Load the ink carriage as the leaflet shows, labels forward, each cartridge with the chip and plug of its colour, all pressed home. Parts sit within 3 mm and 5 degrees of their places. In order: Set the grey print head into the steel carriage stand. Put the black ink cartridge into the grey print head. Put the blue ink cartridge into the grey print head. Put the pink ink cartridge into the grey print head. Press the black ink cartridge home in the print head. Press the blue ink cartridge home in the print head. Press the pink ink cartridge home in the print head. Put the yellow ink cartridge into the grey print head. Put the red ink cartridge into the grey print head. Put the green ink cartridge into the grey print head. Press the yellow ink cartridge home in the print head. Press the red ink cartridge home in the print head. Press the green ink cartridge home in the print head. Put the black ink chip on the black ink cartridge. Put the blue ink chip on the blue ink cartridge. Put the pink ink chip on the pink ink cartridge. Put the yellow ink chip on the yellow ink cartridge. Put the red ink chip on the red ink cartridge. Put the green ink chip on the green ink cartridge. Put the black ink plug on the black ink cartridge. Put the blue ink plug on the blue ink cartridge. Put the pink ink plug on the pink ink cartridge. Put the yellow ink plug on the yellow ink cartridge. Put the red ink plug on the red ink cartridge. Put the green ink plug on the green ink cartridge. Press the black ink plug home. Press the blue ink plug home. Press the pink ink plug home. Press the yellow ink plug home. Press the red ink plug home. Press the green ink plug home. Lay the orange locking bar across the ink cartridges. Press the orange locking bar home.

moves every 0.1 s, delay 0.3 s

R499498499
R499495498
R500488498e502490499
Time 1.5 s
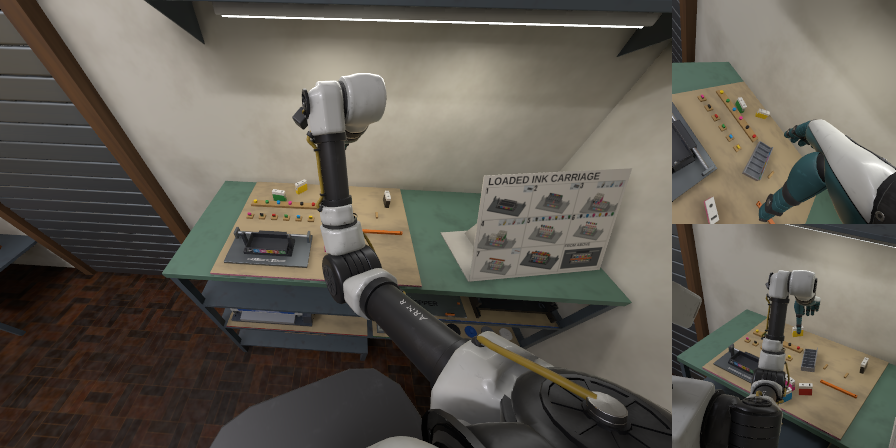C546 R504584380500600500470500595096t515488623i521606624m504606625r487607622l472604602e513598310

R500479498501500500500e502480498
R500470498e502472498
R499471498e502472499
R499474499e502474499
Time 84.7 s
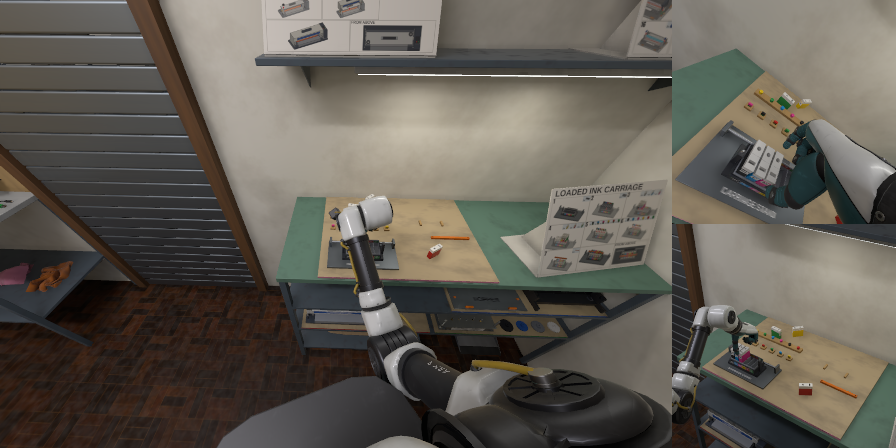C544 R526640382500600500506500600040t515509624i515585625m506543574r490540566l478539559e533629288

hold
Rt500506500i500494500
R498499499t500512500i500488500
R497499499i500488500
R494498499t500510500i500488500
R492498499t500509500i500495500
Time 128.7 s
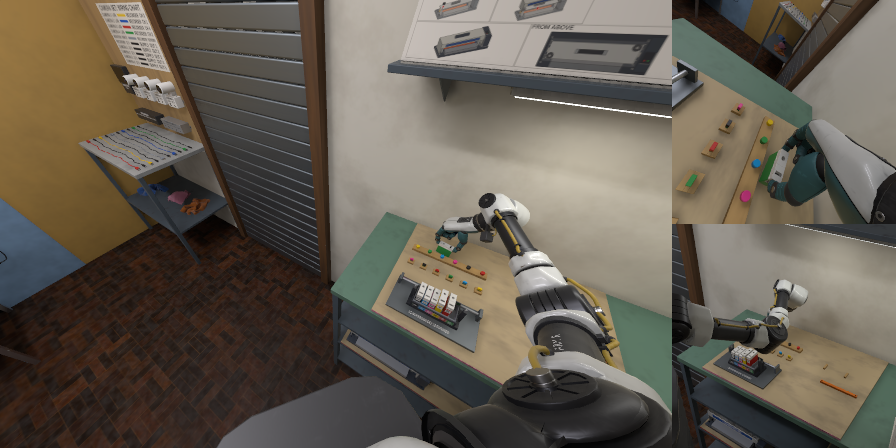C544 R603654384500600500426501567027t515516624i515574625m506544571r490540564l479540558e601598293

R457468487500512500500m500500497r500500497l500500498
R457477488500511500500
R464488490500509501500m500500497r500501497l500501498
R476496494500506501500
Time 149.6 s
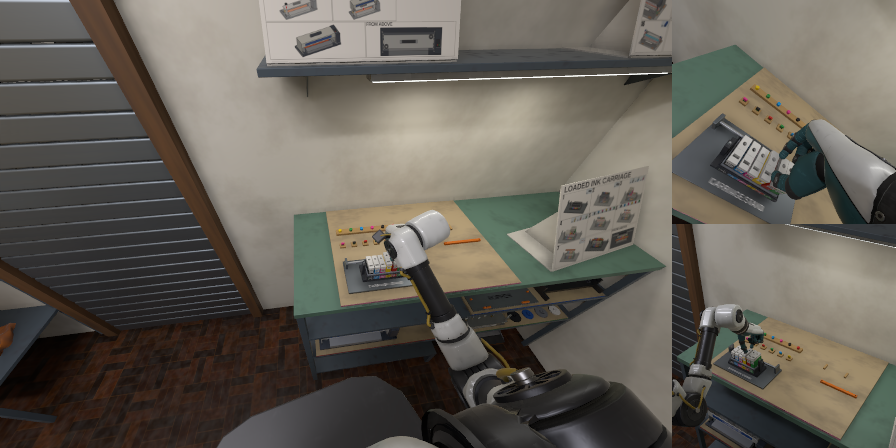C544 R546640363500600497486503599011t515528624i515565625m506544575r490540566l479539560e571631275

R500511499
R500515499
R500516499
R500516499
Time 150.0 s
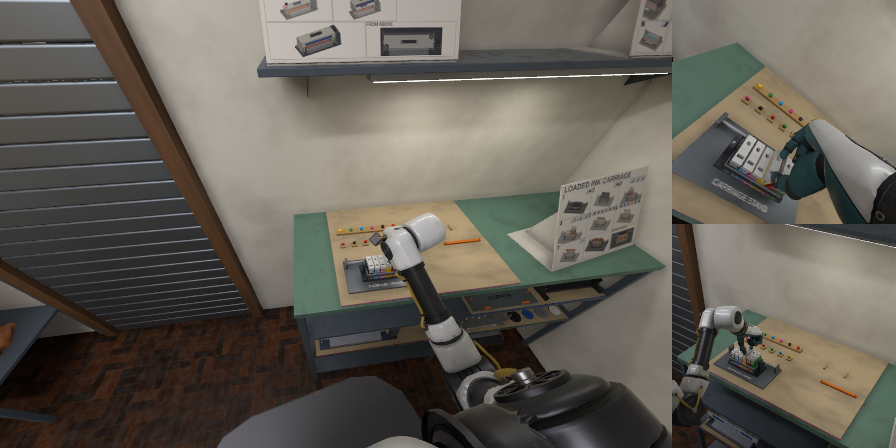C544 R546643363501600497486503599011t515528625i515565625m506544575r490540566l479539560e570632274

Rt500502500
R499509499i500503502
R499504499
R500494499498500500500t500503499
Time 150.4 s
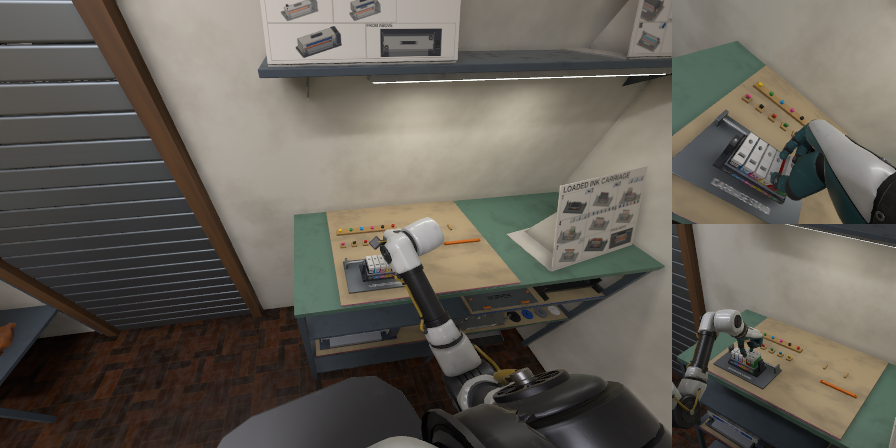C543 R546645364501600498486502599012t515527625i515563624m506544575r490540566l479539560e570633273

R502484499t499501500i499504501
R509483501t499500500
R514491501t500499500i500500499
R511502500i500499499
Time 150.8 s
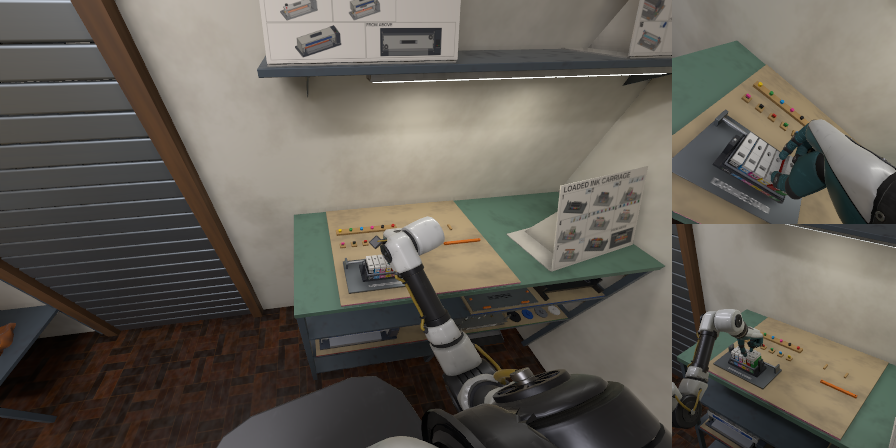C544 R546644363501600497486504599010t515529624i515565626m506544575r490540566l479539560e570632273

R503508499
R498512499
R497514499
R499517499
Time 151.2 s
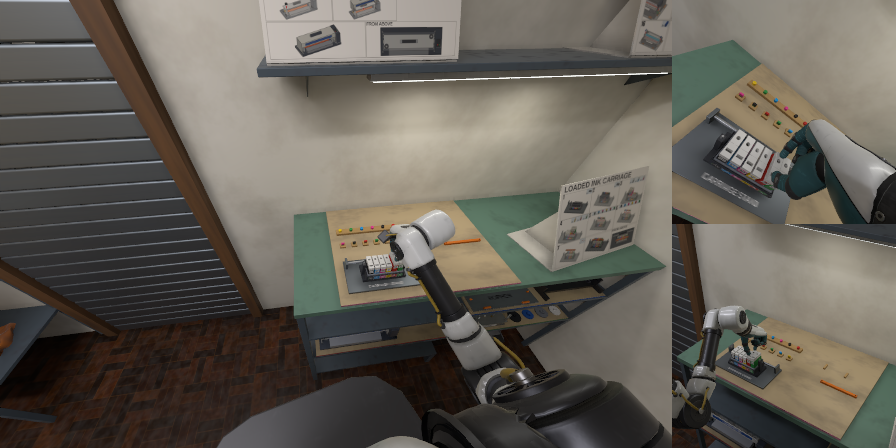C544 R550641363501600496486504599011t515529624i515565625m506544575r490540566l479539560e578628274

R500517499
R501517499t500502500i500501501
R501515499t501509498i501494499m500500498r500500498l500500499
R501509500t501517496i502487497m500500497r500500497l500500497
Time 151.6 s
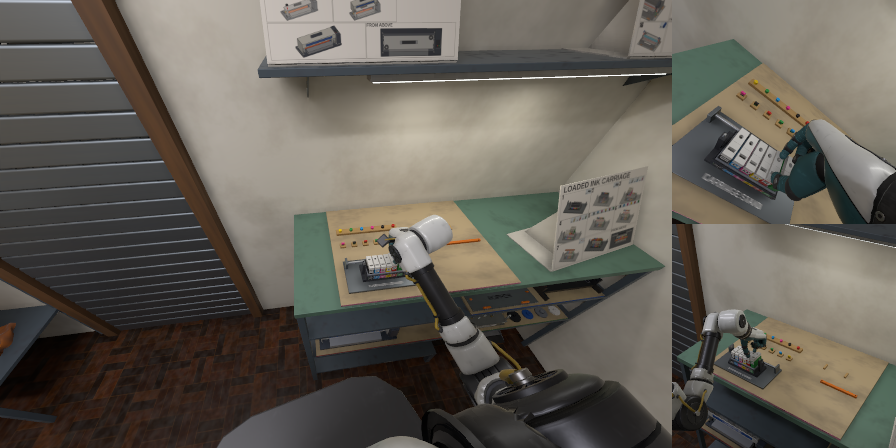C543 R550644364500600498486502599011t515527624i515564625m506544575r490540566l479539560e577630274

R501498498t500499500i500503501m500499500r499500500l500500499
R502489497t499493502i499506502m500500501r500500502l500500501
R504481498r500500502
R508486500
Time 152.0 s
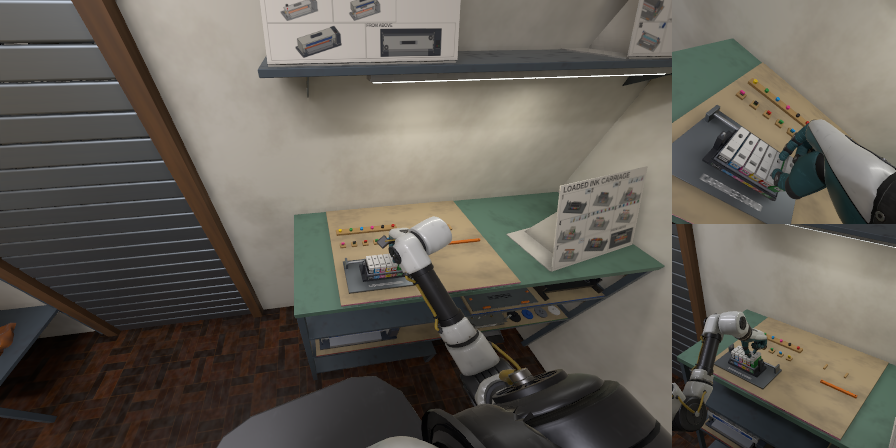C544 R550645364500600498486502599002t516535623i516561624m506544573r490540565l479539559e577630273

R507494501i500500499
hold
hold
hold
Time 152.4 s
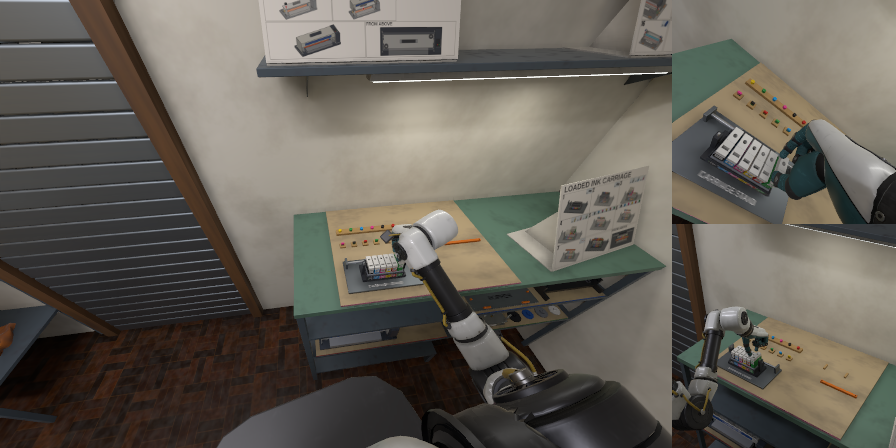C544 R553641363501600496486504599011t515528625i515566626m506544574r490540566l479539560e584626274

R501499500i500500501
R504501500
R505506500
R502510499
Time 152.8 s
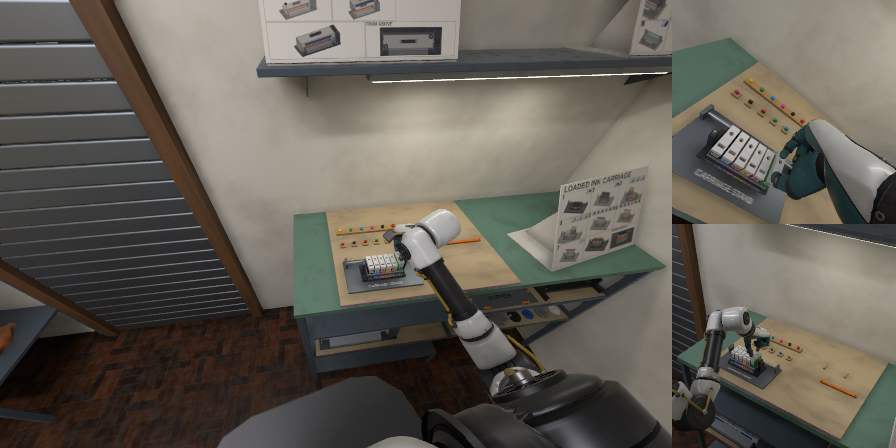C544 R554641364501600496486504599011t515528625i515565625m506544574r490540566l479539560e584625274

R500512499
R499516499
R499516499
R500517499499501500500i499501500
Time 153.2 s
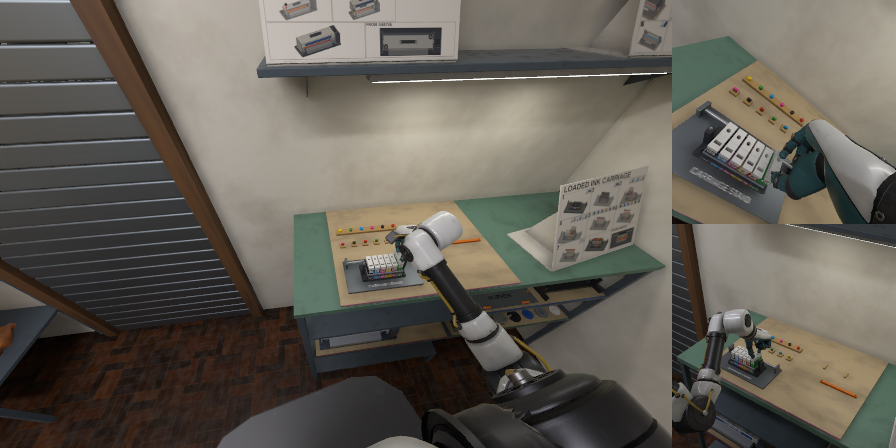C544 R555643364500600497486503599011t515528625i515565626m506544574r490540566l479539560e586625273

R501515499i499502500
R501511498t500502499
R500502498
R499493499i499504501
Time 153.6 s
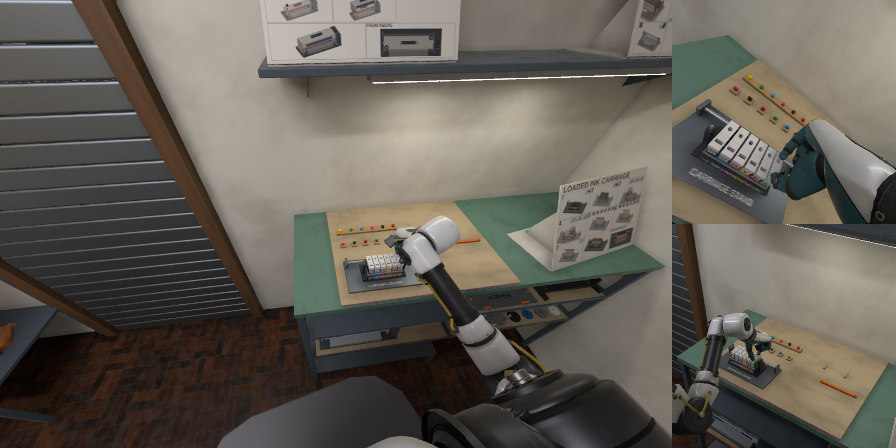C543 R555645365500600499487501599011t515527625i515563625m506544574r490540566l479539560e585626273

R499486499
R499483499i500501500
R499488499t500499501i500499500
R498494499
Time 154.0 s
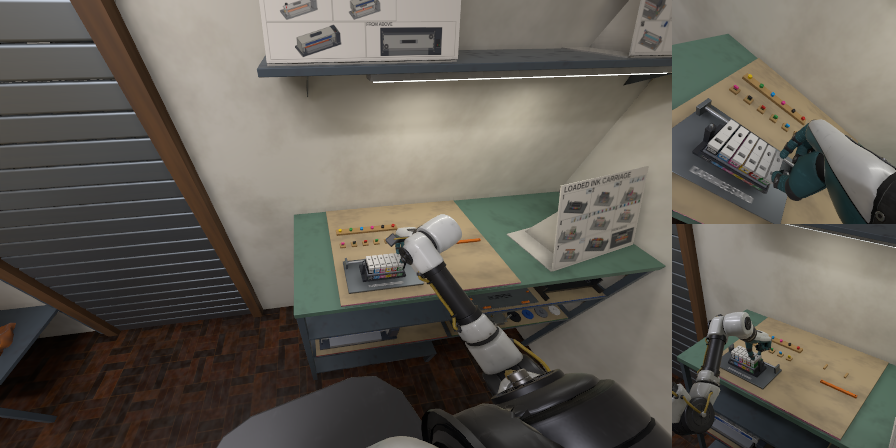C544 R555643364500600497487503599011t515529624i515567626m506544574r490540566l479539560e587624273

Ri500499500
hold
R499498500t500499500i500501500
R497497502
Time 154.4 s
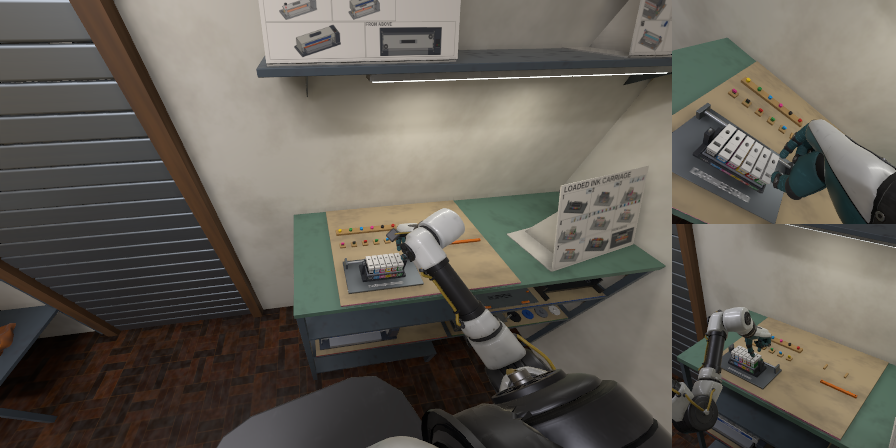C544 R555640364500600497487503599012t515528625i515566626m506544574r490540566l479539560e587624274

R493495506
R481496517
R467497529501500499500
R453498541
R445501547502500500500
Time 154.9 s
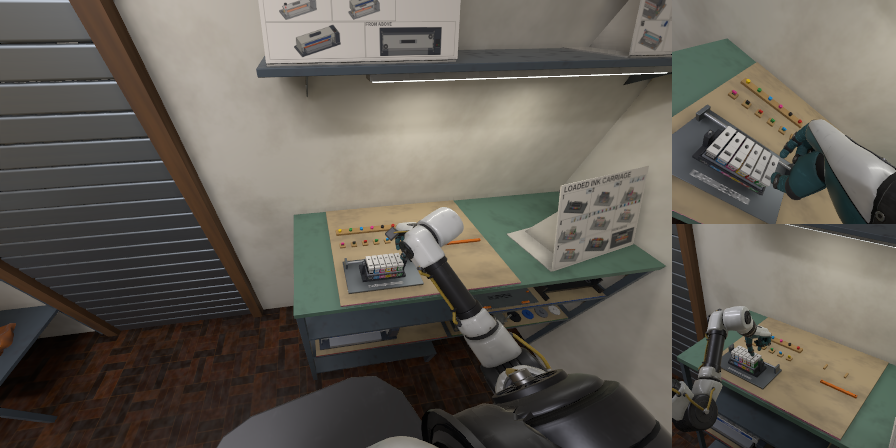C544 R553639366500600497487503599013t515527625i515566626m506544574r490540566l479539560e579627278

R445513548
R451528543502500499500
R465539531502500499500
R478542519
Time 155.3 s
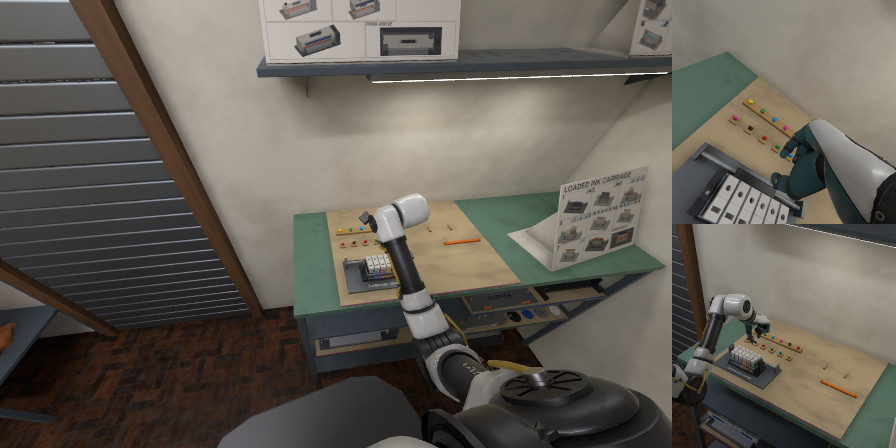C544 R535640382500600498487502599013t515527625i515566626m506544574r490540566l479539560e546628292

R491530508502500500500
R497513501
hold
hold
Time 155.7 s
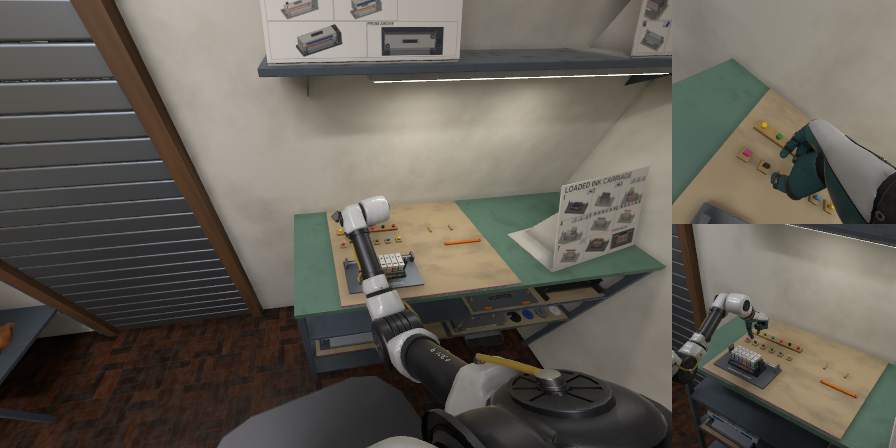C544 R523653394500600498487502599013t515527625i515566626m506544574r490540566l479539560e536626295

hold
hold
hold
R501498499
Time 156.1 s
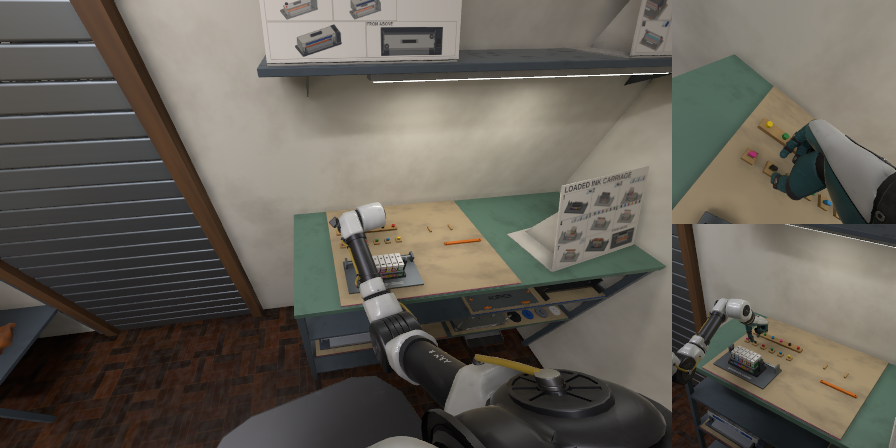C544 R522657395500600500487500599013t515527625i515566626m506544574r490540566l479539560e535626294

R501498498
hold
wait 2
R499505499500499500500t500506500i500494500
R499510500
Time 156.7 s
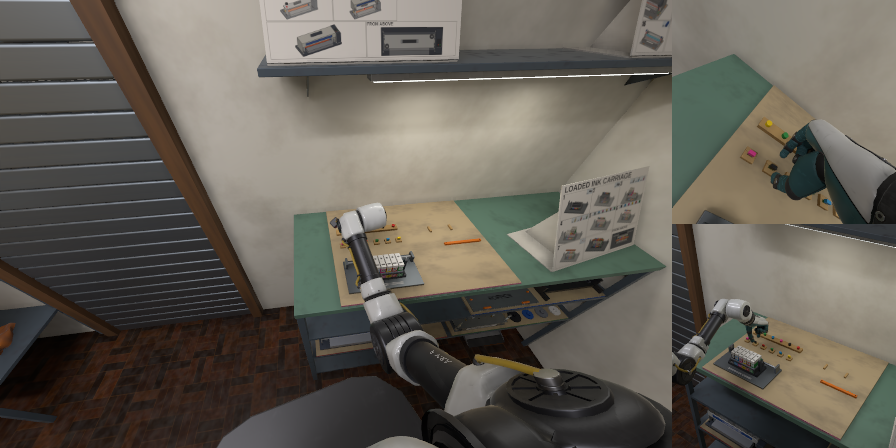C544 R522657394500600500487500599013t515527625i515566626m506544574r490540566l479539560e535626294

R500511499500499500500t500506500i500494500
R500505499t500506500i501494500
Rt500505500i501494500
R499499499t500506500i501494500
Rt500506500i501494500
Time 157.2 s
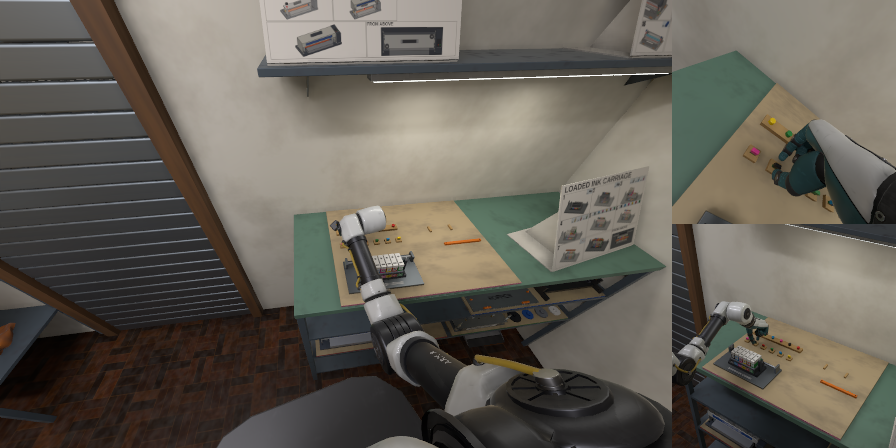C544 R522661395500600500485500599004t515533625i515560626m506544574r490540566l479539560e536627293

Rt500502499i500497499
Rt501506497i501493497m500500499r500501498l500500499
R499497499t501507497m500500497r500500497l501500497
R499486499t501508498i501493498r500500497
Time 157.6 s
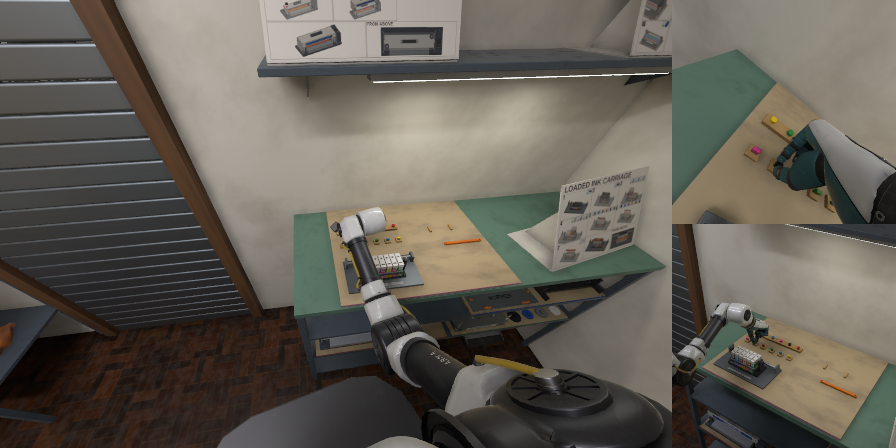C544 R522661395500600500485500599000t515537625i516556626m506544574r490540566l479539560e536627293

R500473498m500500497r500500497l501500497
R502457493500500501500m500500497r500500497
R505448483498500503500
R511454464496500507500i501492498m500500497r500501498l500501498
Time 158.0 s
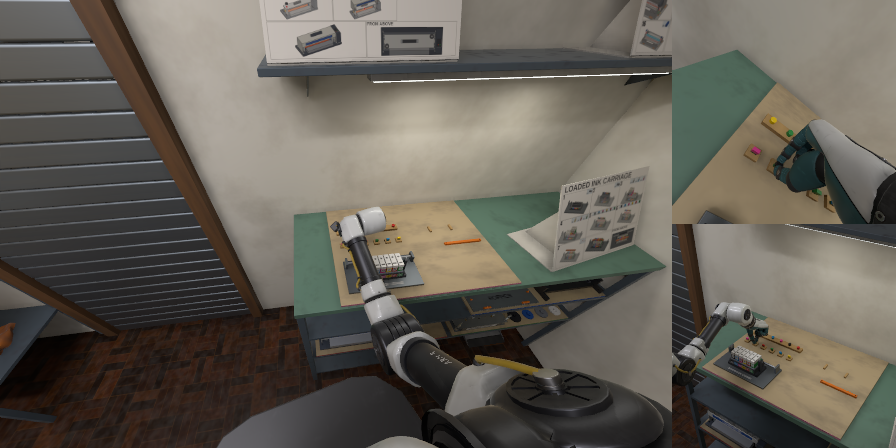C544 R522658395500600500485500599000t515538625i516555626m506544571r490540563l479539557e536626294

R518468446494500510500
R523484434493500512500
R523493433493500513500
R517501444494500511500
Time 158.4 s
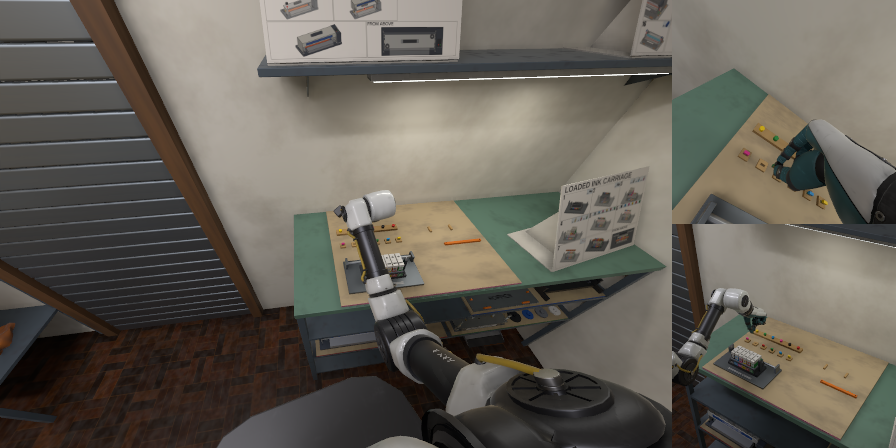C544 R525641385494600497486502599000t515538625i516555626m506544568r490541560l479540554e544629290

R511504460495499508500
R504506479
R500506493
R498503499499500501500
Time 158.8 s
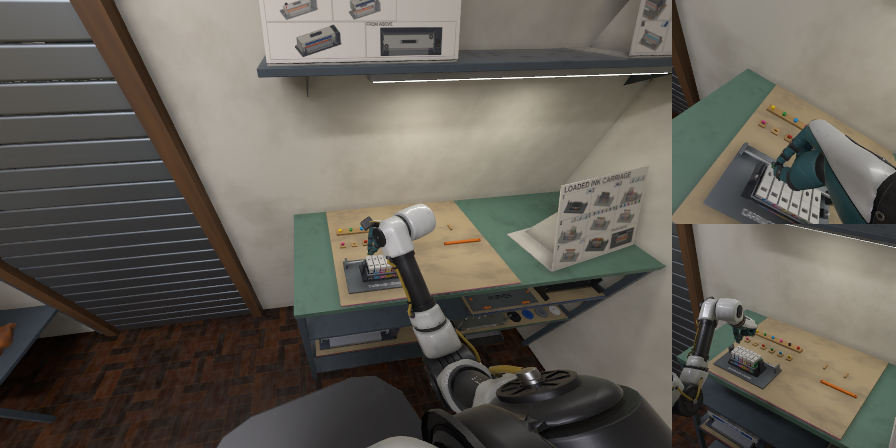C544 R532639361478597490485507599000t515538625i516554626m506544567r490541560l479540554e569632276

hold
hold
R500501498502503502500
R500503498505506504500
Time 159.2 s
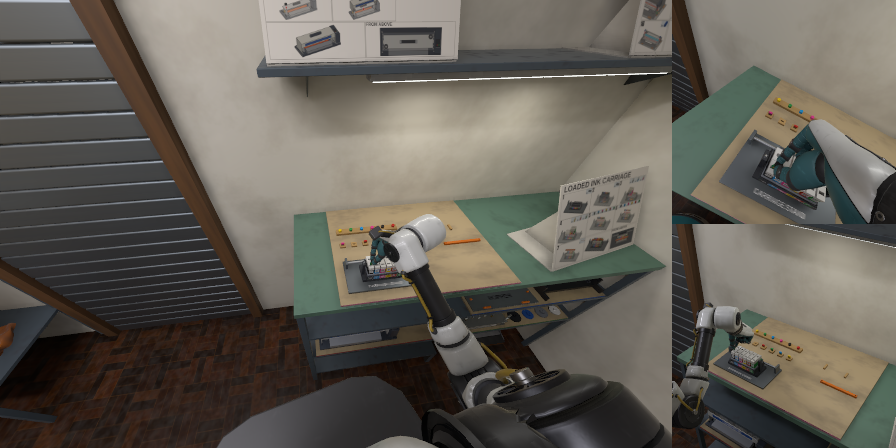C544 R533641358476596488484508598000t515538625i516554626m506544567r490541560l479540554e573631273

R500504498504505503500
R499503499
R499502501
R499501502
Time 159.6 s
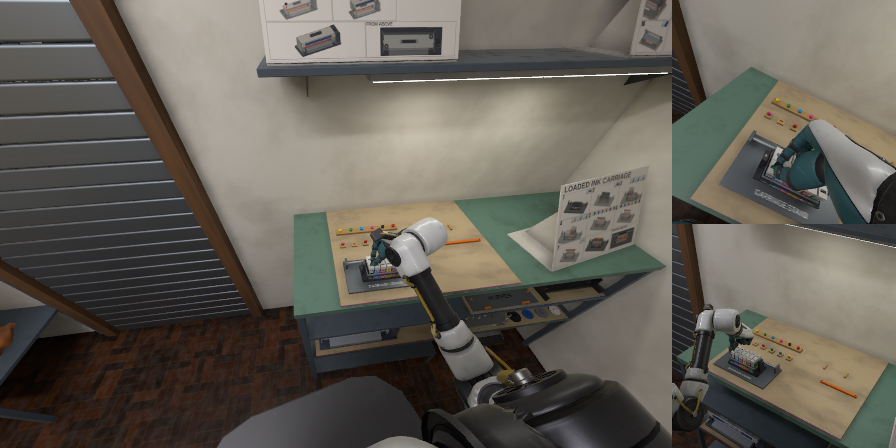C544 R533642357473596492488505599000t515538625i516554626m506544567r490541560l479540554e574632270

R499500503
R499500503
R499500501502501497500
R498500498504501494500
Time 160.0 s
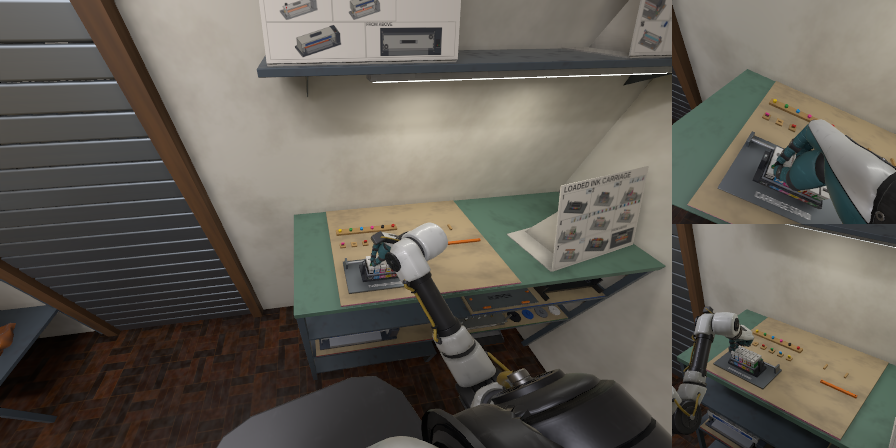C544 R533643358471596494490504599000t515538625i516554626m506544567r490541560l479540554e574632269

R495500496507501488500
R493500495508501484500
R493499496505501487500
hold
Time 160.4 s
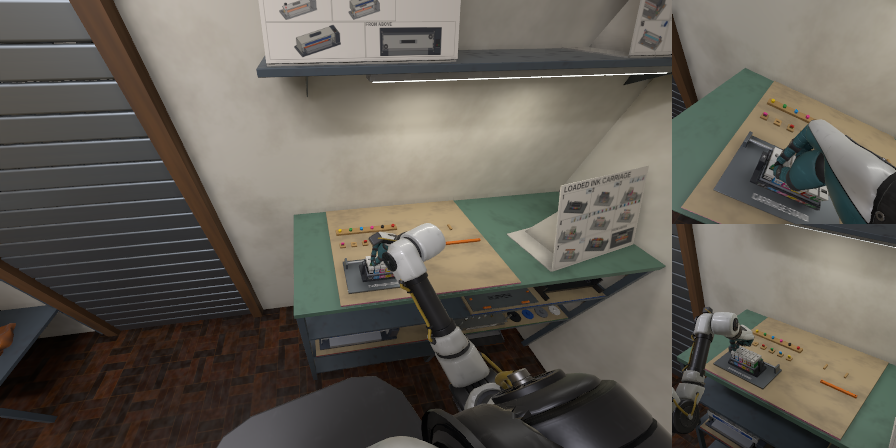C544 R533643358477597497491501600000t515538625i516554626m506544567r490541560l479540554e565635267

hold
hold
R499500498501499498500
R497500497502500496500
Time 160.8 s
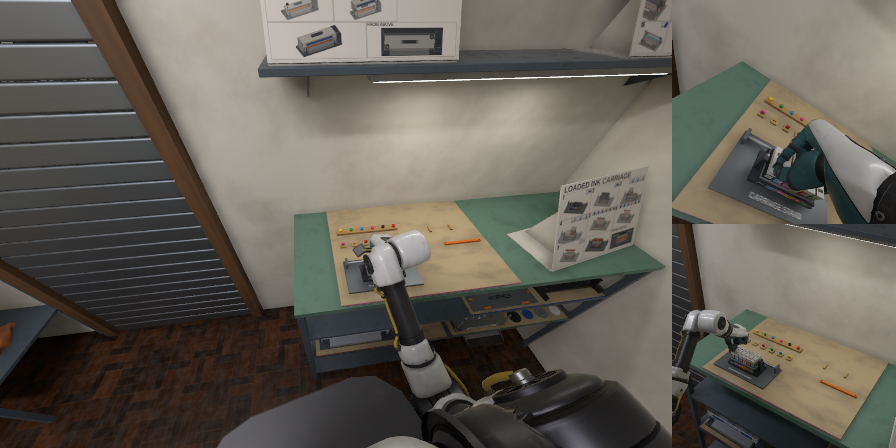C544 R533644358491600503492496600000t515538625i516554626m506544567r490541560l479540554e554638265

R497501497502500496500
R498500498502500497500
R499500499501500498500
hold
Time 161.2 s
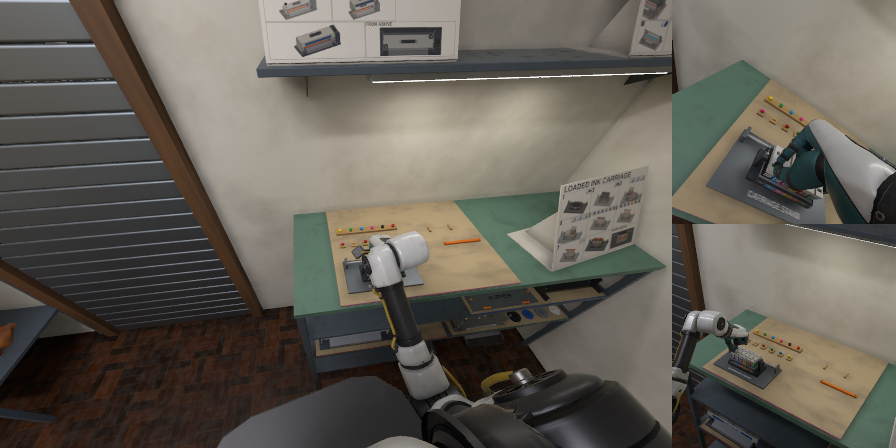C544 R532644357494600505492495599000t515538625i516554626m506544567r490541560l479540554e549639264

hold
hold
hold
hold
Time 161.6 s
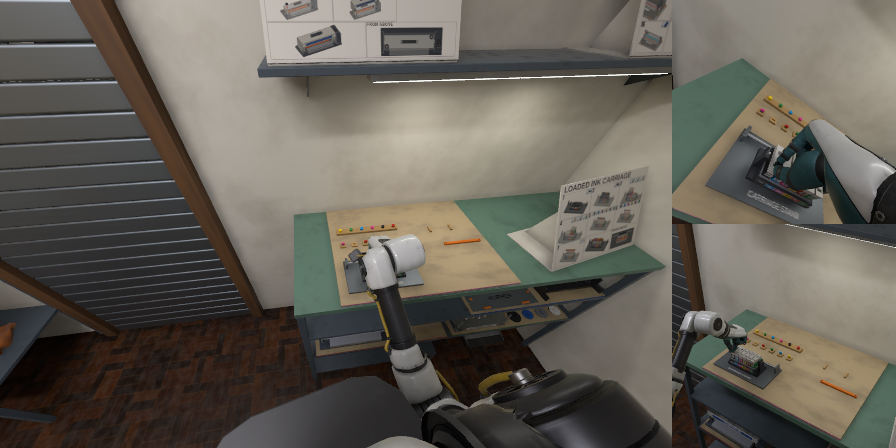C544 R532644357496600506491494599000t515538625i516554626m506544567r490541560l479540554e548639263

hold
R498499500
hold
hold
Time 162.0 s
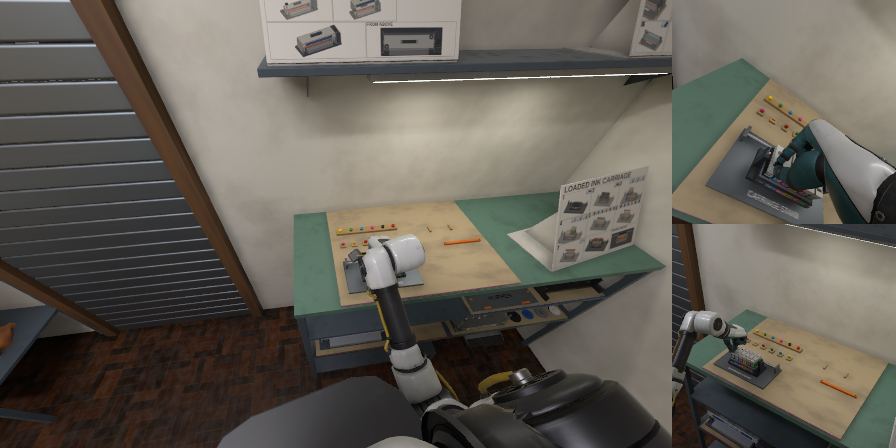C544 R532644357496600506491494599000t515538625i516554626m506544567r490541560l479540554e548639263

hold
Rt501504499i501496499
Rt500499500i500499500
Rt500498500i500502500
Rt500496500i499504500
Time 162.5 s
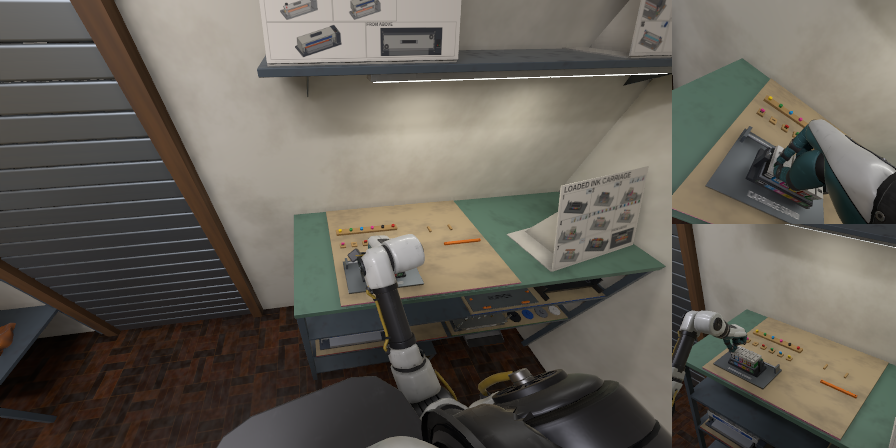C544 R532644357496600506491494599000t515538625i516554626m506544567r490541560l479540554e548639263

Rt500491499i498513499m500500502r500500502l500500501
Rt500487499i498520499m500500504r500499503l500499503
Rt500493500i499511498m500500505r500498503l500499504
Ri500503499m500499504r500499503l500499504
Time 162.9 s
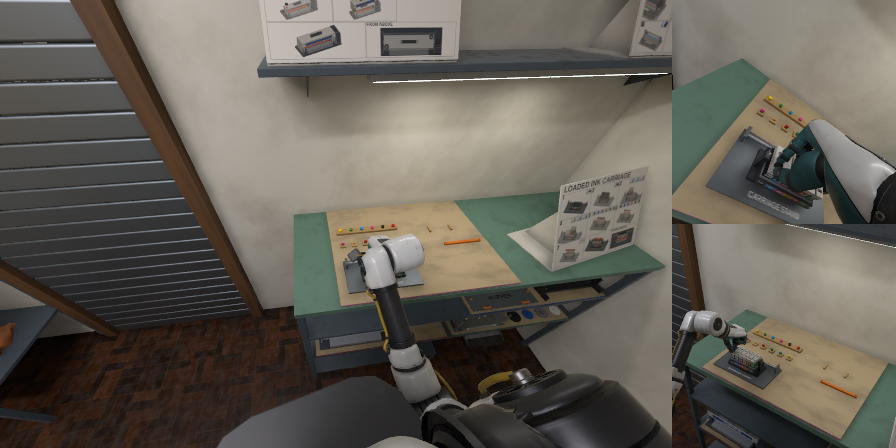C544 R532644357496600506491494599000t515534625i516555627m506544567r490541560l479540554e548639263

Rt500501500i500497500m500500502l500500502
Rt500501500m500500502l500500502
Ri500498500r500501501
Rr500501501
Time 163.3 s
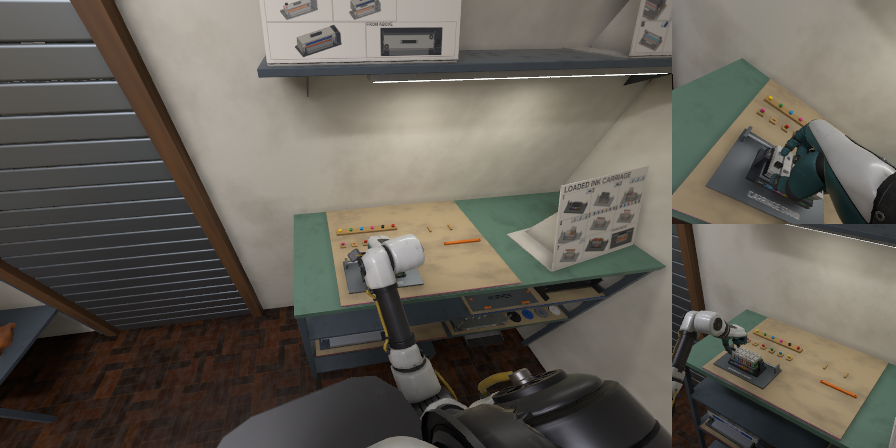C544 R532645357496600506491494599015t515525625i515569625m507543572r491539564l478539558e548639263

Rr500501501
hold
R499493500
R500485501
R504482509
R511486524499499499500
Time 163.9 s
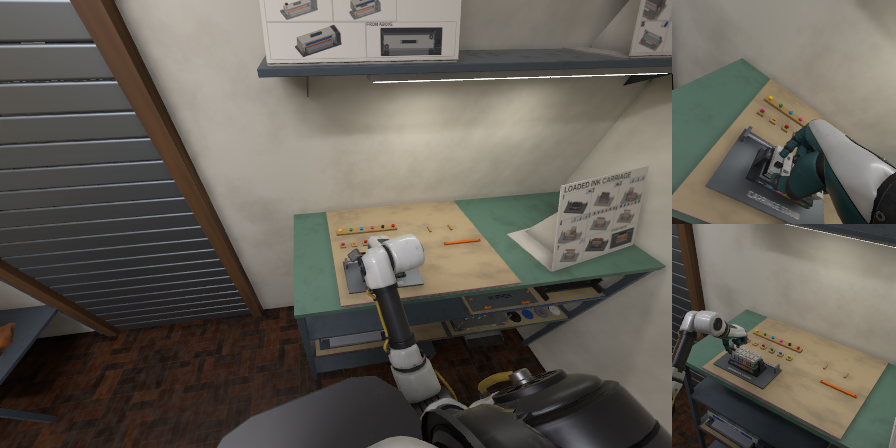C544 R532644357496600506491494599014t515526625i515567625m507543574r491541566l478539560e547639264

R520493541498498499500
R529497555498498498500
R533502563498499498500
R533509564498499498500
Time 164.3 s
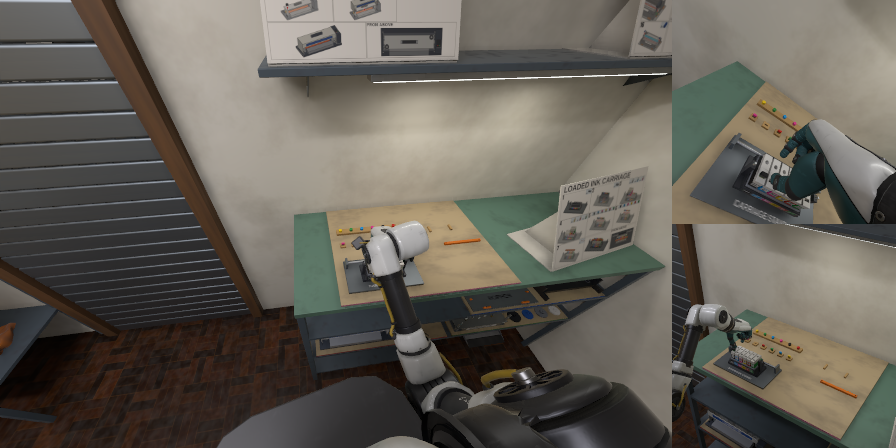C544 R537639367497600505490495599014t515526625i515567625m507543574r491541566l478539560e556635275

R529522558498498498500
R523538546
R515541529500499499500
R507531512
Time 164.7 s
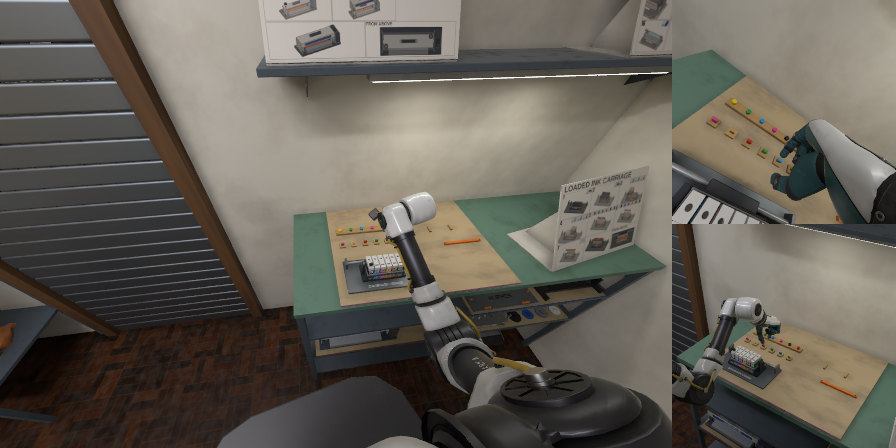C544 R550643391499600500487500599014t515526625i515567625m507543574r491541566l478539560e563625293

R501515502
R498506498
hold
hold
